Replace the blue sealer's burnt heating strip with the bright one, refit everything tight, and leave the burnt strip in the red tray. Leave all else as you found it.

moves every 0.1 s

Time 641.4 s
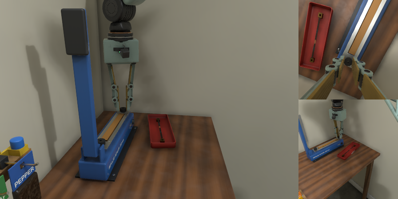C519 R479574457500600501401500484024e562420410

R500500500500502501516
hold
hold
hold
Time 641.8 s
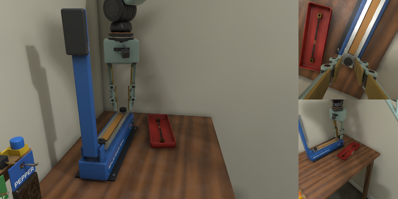C519 R479574457500600501401500485040e562419410

hold
R500498500
R501495500
R503489499
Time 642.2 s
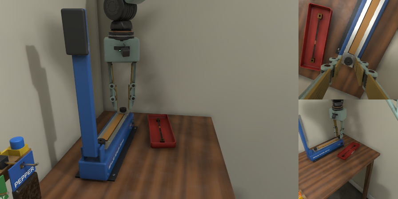C519 R479573457499600501401499485040e563419410

R506484497500500501540
R513478492502500503540
R521474488503500505540
R528472483504500507540
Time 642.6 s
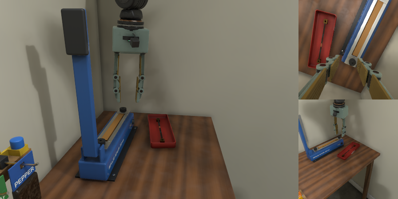C519 R485564454494600504401495485056e570406405

R532473482504500508540
R534472480505500508540
R535472480505500508537
R535472479504500507500
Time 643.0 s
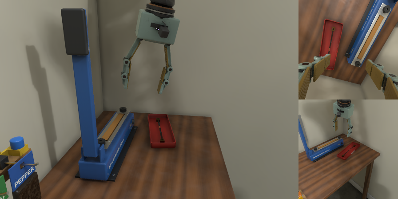C519 R499552446479597512403481484111e587384396

R535472480504500507500
R530476483503500506500
R525481486502500504500
R517488491501500502500
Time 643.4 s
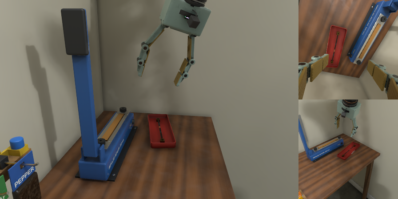C519 R514541437467593519406470482120e603369387

R510493494501500501500
R503497498
hold
hold
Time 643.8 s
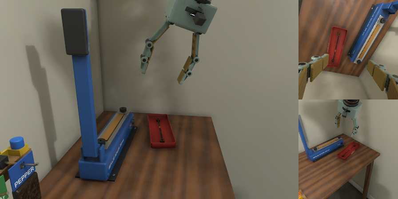C519 R516539436467592520406470482120e606367385

R500501500
hold
hold
hold
